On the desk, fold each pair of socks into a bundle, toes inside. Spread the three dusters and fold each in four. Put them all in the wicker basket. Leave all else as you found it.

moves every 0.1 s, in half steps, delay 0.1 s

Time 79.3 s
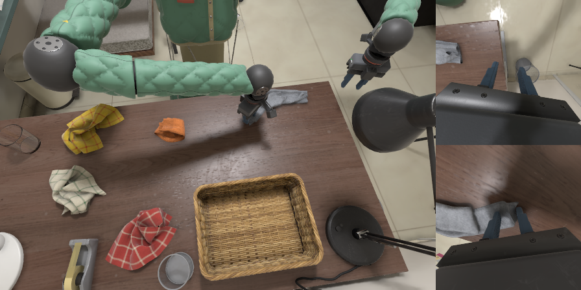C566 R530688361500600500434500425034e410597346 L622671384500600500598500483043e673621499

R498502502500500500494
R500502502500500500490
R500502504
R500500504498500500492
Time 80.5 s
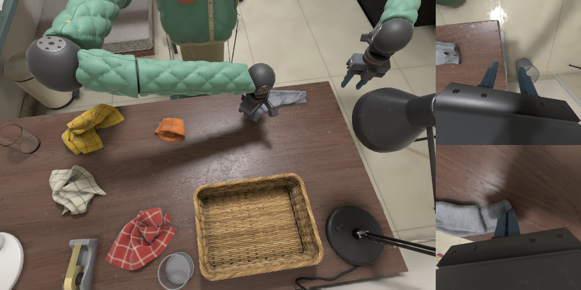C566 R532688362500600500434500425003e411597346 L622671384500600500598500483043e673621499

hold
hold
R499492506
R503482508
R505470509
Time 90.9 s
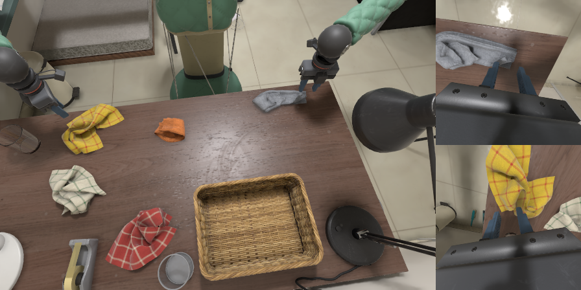C566 R368664354500600500560500420034e285603450 L584675384500600500600500503040e673608473

Re503470490 L500498502e497476490
Re503468490 Le497476488
Re503468490 Le497474488
Re503470488 Le497474488
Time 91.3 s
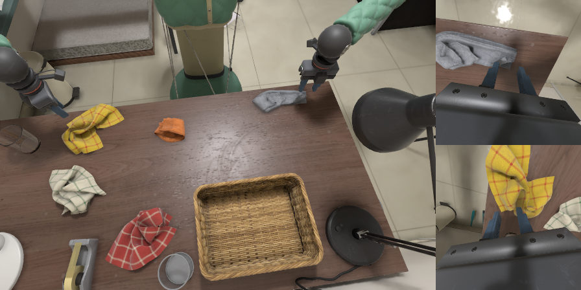C566 R368664354500600500560500420034e285597449 L584675384500600500600500503040e673602472

Re503470488 Le497474488
Re503466488 Le497474488
R500496502e504464486 L500496502e498472486
Re503472488 Le497478488
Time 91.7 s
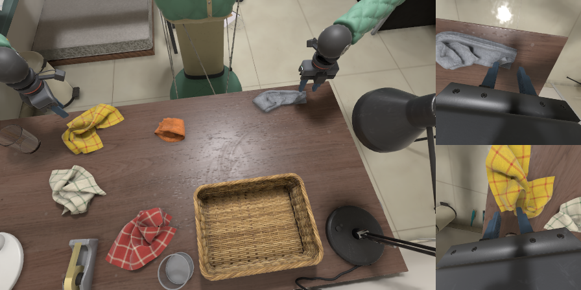C566 R368664354500600500560500420034e285590448 L584675384500600500600500503040e672596471

R502496502e503484488 Le497488490
Re503492490
hold
hold
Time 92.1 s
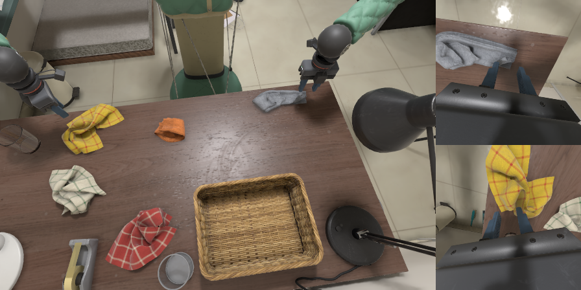C566 R368664354500600500560500420034e286587448 L584675384500600500600500503040e672594470

hold
L495504506
R500496502 L489514509500500500497
L487526511500502500500
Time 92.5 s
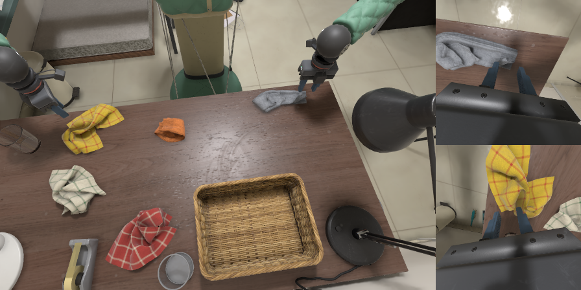C566 R368664354500600500560500420034e286588448 L583677385500600500600500503037e672594470

L487532509
L493536507
L498534504
L500530502
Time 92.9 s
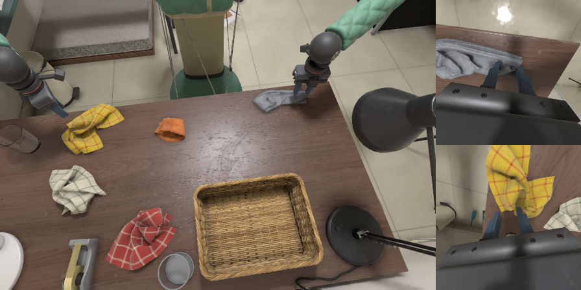C566 R368664354500600500560500420034e286588448 L581684386500600500600500502037e672597467

L500524502
L502514502
L500502502500500502497
L500502502500500502509
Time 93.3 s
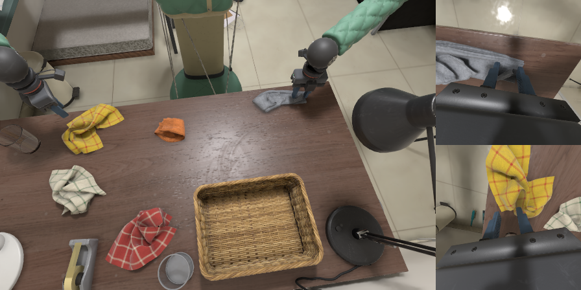C566 R368664354500600500560500420034e286588448 L581687386500600500600500502037e671598467

hold
hold
hold
hold
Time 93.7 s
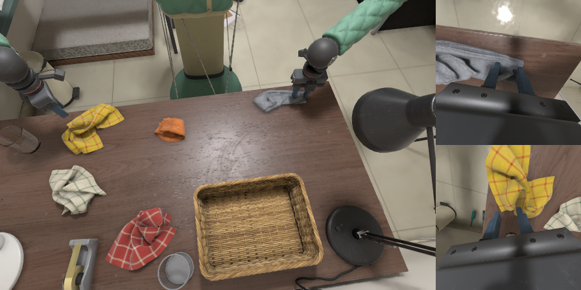C566 R368664354500600500560500420034e286588448 L581687386500600500600500502036e671598467

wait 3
L500500502500500500494
L498500502500500500490
L496502502
L496500502500502500490
L494500503500502500490
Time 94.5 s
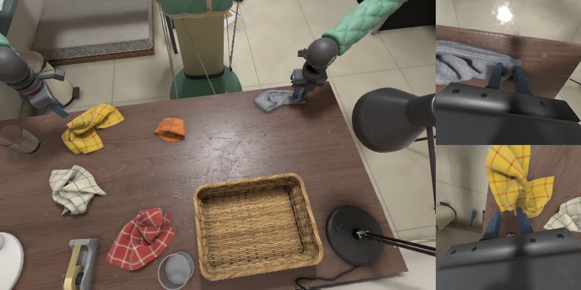C566 R368664354500600500560500420034e286588448 L580687386500600500600500502017e671598466

L494502503500500502496
L494500501
L496500502500500500495
L496502502
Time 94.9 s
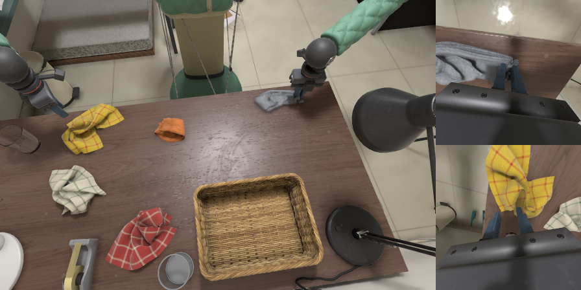C566 R368664354500600500560500420034e286588448 L579687386500600500600500502006e671598465

L494500501
L494500503
L494502503
hold
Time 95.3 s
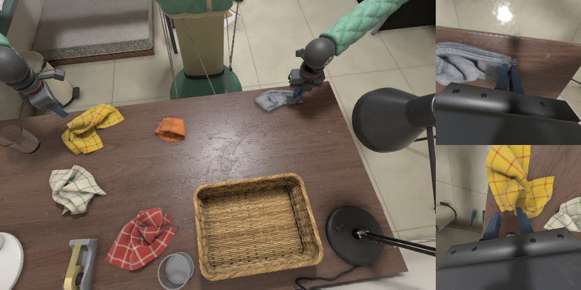C566 R368664354500600500560500420034e286588448 L578687386501600500600499502006e671599464

hold
L500500502
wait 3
L498492502
L494482501
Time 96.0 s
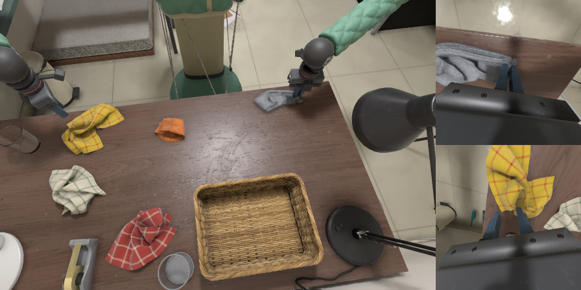C566 R368664354500600500560500420034e286588448 L578687386501600500600499502006e671599464

L490472501
L488466499500500500495
L484464498500498500500
L480466500
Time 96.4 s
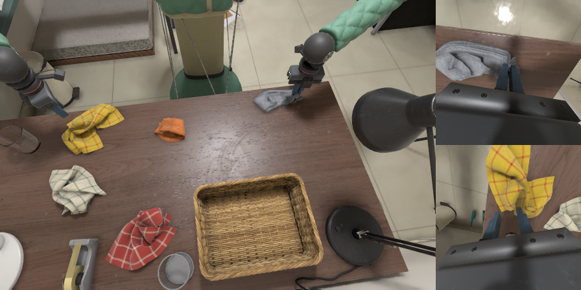C566 R368664354500600500560500420034e286588448 L575681385500600500600500502005e671598463

L476466499500494500500e495490471
L472468499500492502500e493492469
L468472498500490500500
L466476498500490500500
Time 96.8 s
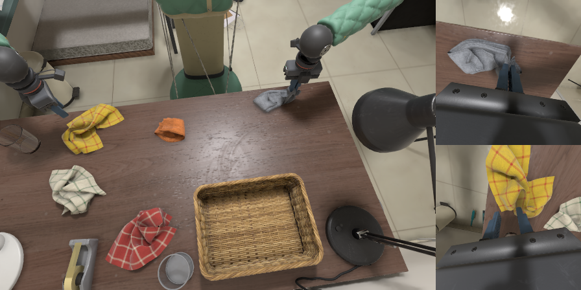C566 R368664354500600500560500420034e286588448 L569675385500600500600500508004e670597458

L468480498500490500500
L468484498500492500500
L474488499500492500500
L480492498500494500500
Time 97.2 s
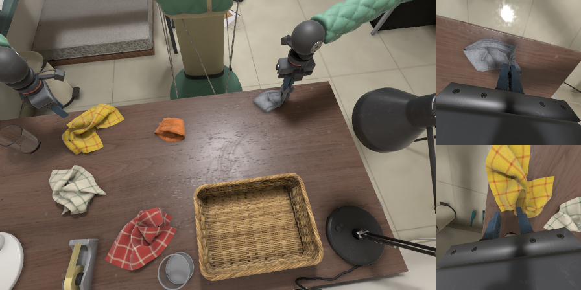C566 R368664354500600500560500420034e286588448 L562671384500600500599500514004e668597451

L488496501
hold
L502498502
hold
hold
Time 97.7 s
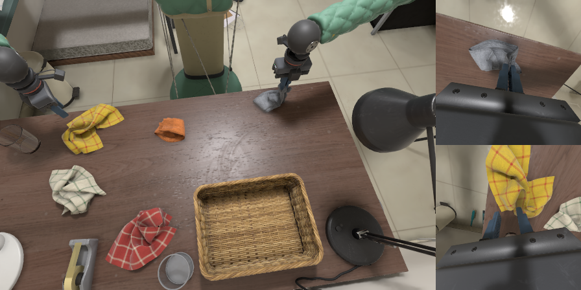C566 R368664354500600500560500420034e286588448 L561671384500600500599500515004e667598449

hold
L504500502
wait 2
L502498500
hold
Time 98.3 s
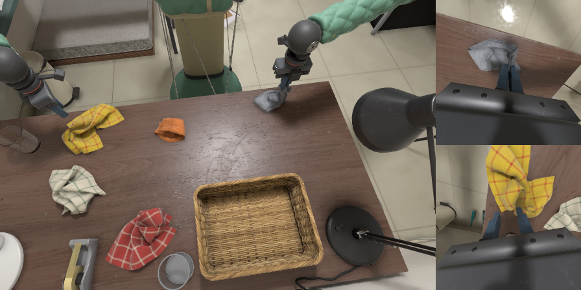C566 R368664354500600500560500420034e286588448 L561671384500600500599500515004e667598449

L502498502
hold
L500498502500498498500
L494498499501498494500
L486500498501496488500
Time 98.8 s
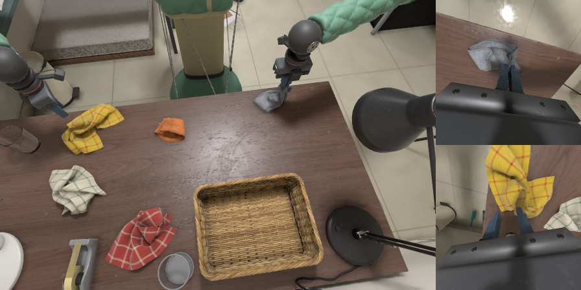C566 R368664354500600500560500420034e286588448 L561671384501600500599499516004e667598448

L480502498504496484500
L478504496504496480500
L476504495504494478500
L474504497505494476500
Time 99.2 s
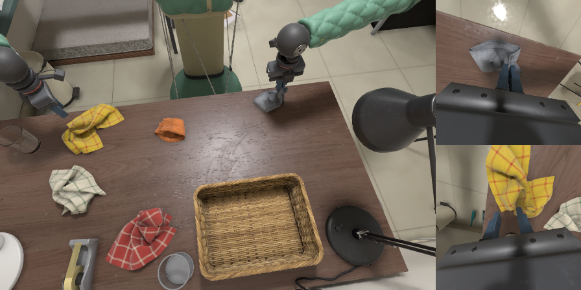C566 R368664354500600500560500420034e286588448 L557672383513599503597486519004e661601433

L476506497505494476500
L478508496505496476500e451508416
L478508496505496476500
L478510498505496476500e445504419
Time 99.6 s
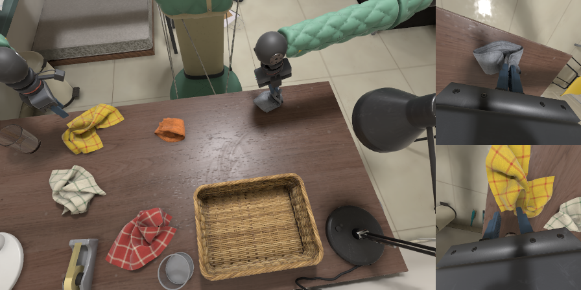C566 R368664354500600500560500420034e286588448 L551674381530595507593469522004e651603416

L478514498505498476500e443494419
L480514496507498477500e443478419
L482514496506498479500e440470423
L486512496504498482500e447468436
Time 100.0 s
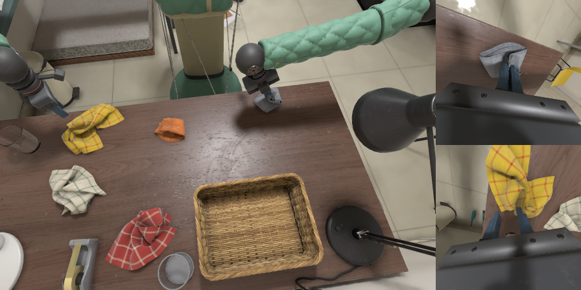C566 R368664354500600500560500420034e286588448 L547677380546588512585453522004e639599400

L488512499504498484500e452474444
L494508499501498490500e464488464
Le480496480
L502498502500500498500
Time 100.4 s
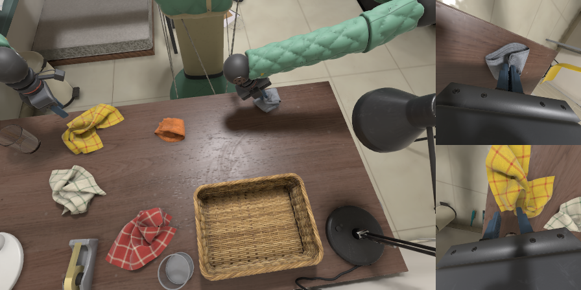C566 R368664354500600500560500420034e286588448 L544680379554583514580444522004e633595393

hold
L500498502500500500500
hold
hold
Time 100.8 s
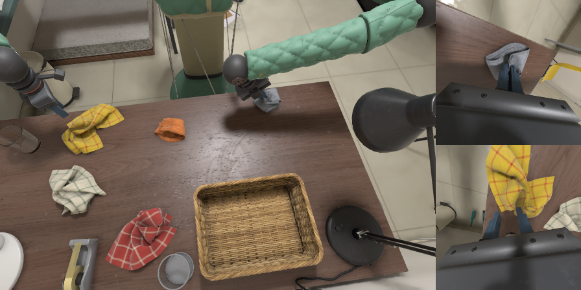C566 R368664354500600500560500420034e285588448 L544680380554583514580444521004e632595393

hold
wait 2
L502498502500500500510
L502498502500500500504e491488491
L502498502500500500505e491478489
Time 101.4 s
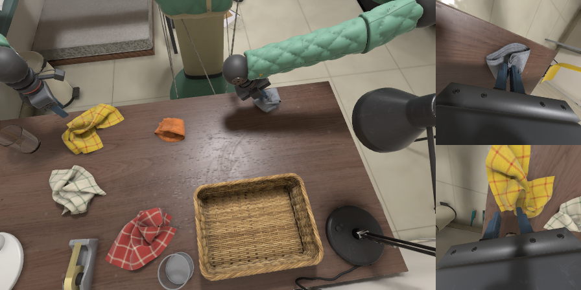C566 R368664354500600500560500420034e285588448 L544680380554583514580444521014e632594392

L500496500e487474487
L498494502500500500513e487478487
L496494502e486474484
L492490499500500502506e484474484
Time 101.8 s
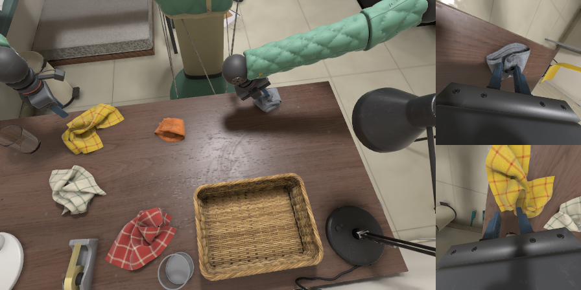C566 R368664354500600500560500420034e285588448 L544679380554583514580444521024e630589390

L488482497499502506500
L484474498501504510500
L478460496502508514500
L475454493502512518500
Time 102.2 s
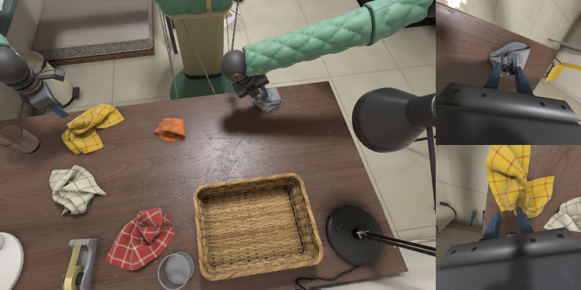C566 R368664354500600500560500420034e285588448 L540674379549586513584449518030e630584390

L471456489500518522500
L473466489499524524503
L475476489499526524500
L477478487501526526500
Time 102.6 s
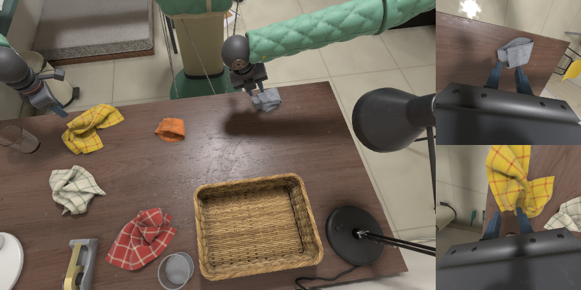C566 R368664354500600500560500420034e285588448 L534667376535593507593464504033e634582394

L477478485501526526500e514494518
L478478483499526524500
L476482483499526524500
L477486485499526526500
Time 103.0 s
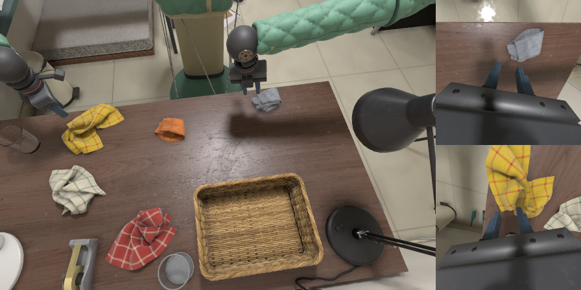C566 R368664354500600500560500420034e285588448 L529663372519598502597482485033e638581398

L480488484499526524500
L483492486500522520500
L485494488500518518500
L491496491500514514500
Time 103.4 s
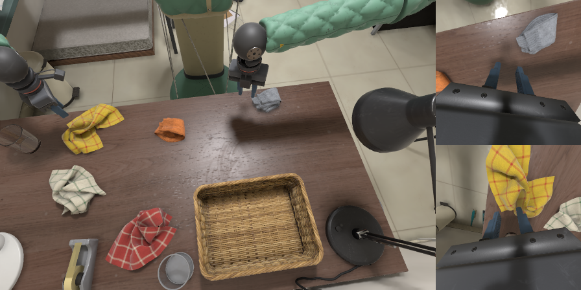C566 R368664354500600500560500420034e285588448 L524661369503600500595497469033e642583402

hold
hold
L498498502500502500505
L486498496500508500500
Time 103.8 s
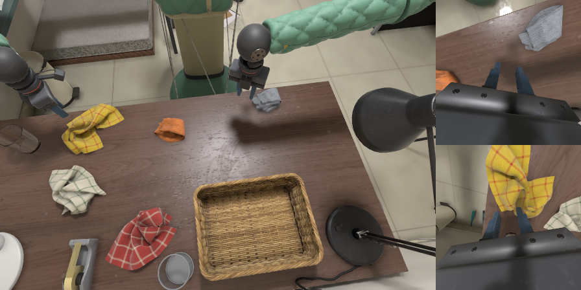C566 R368664354500600500560500420034e285588448 L524661368500600500594500465033e642583403

L473498493500514500514
L457498487500522500500e463496456
L447498484500528502511e450494448
L440498483500532500500
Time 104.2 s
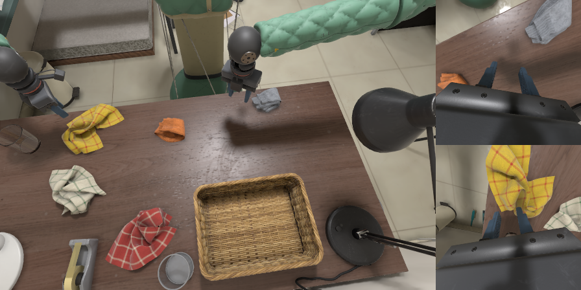C566 R368664354500600500560500420034e286587448 L515661365500600500588500452058e635582395

L434500482498536500511
L432502480498536500500
L430500480500536502512
L430500480500536502500e428500446
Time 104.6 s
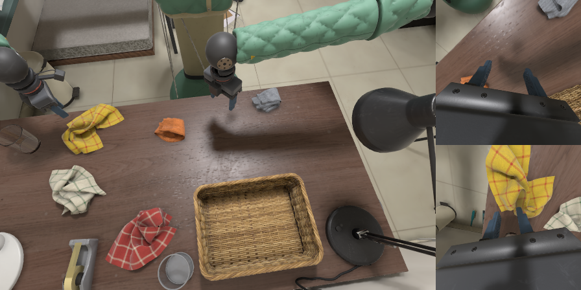C566 R368664354500600500560500420034e286587448 L500662360500600500572500431081e622583383

Re503506490 L430500482500536500510
L428500480500536500500
L424504481500536502507
L416504476498536502500e415506452
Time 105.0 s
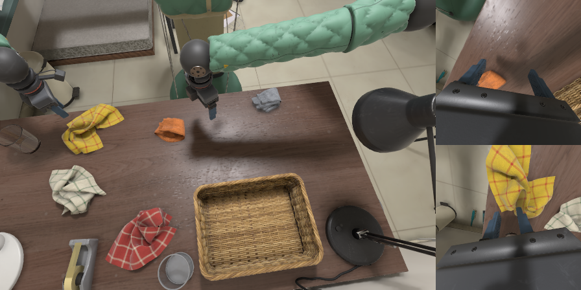C566 R368664354500600500560500420034e285588448 L484662356500600501551500414098e607583373

Re503500488 L408512476498536500506e403508449
L406516475500536500500e403520453
L412520478500534502506e408520459
L435534485500534502500
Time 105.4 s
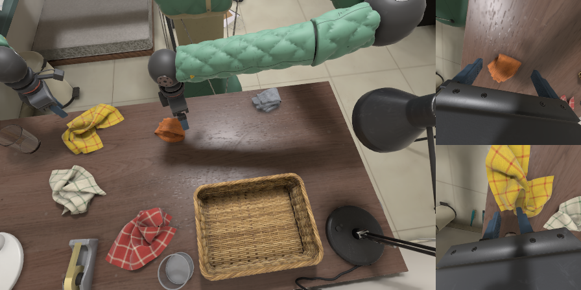C566 R368664354500600500560500420034e286588448 L465667350500600501526501404110e587585363

L459532489498530502500
L482538496498522500500
L496540502500512500500
L502524502500506502500
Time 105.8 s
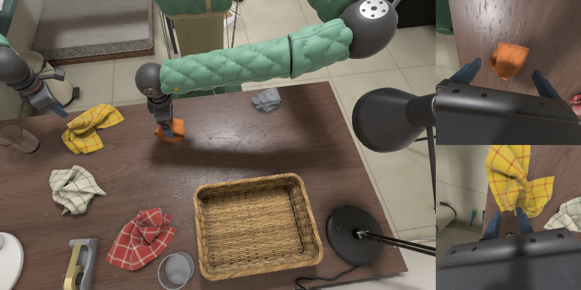C566 R368664354500600500560500420034e286587448 L459675349501600500510500400110e581590361

hold
hold
hold
L502498500
hold
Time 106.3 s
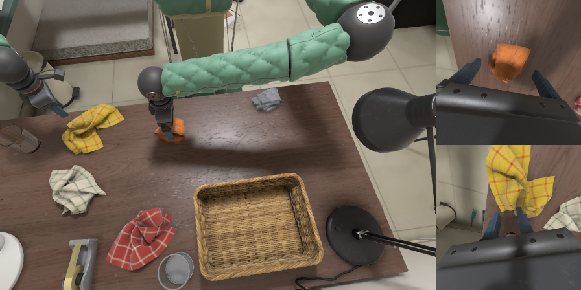C566 R368664354500600500560500420034e285588448 L459676349500600500509500400110e581591361

L504498500
hold
hold
hold
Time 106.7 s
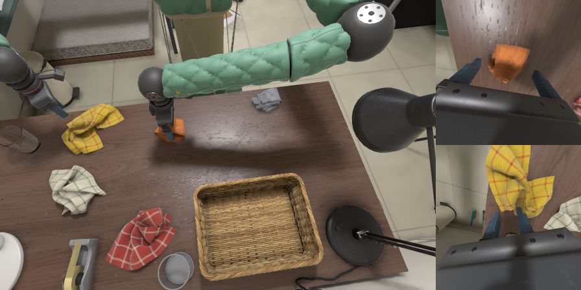C566 R368664354500600500560500420034e286588448 L459676349500600500509500400110e582591361

L500504502
L500514500
L502524500
L502530502
L502532502e484516496
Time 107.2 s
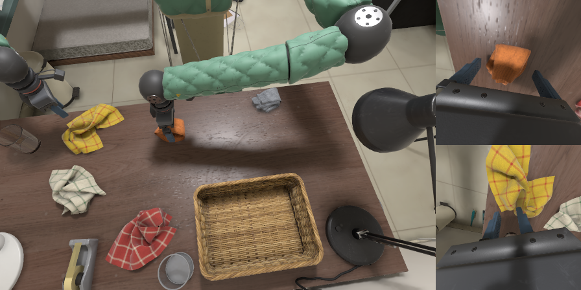C566 R368664354500600500560500420034e286588448 L459680348500600500509500400110e581595361

L500530502e484516496
L500524502
L502520502
hold
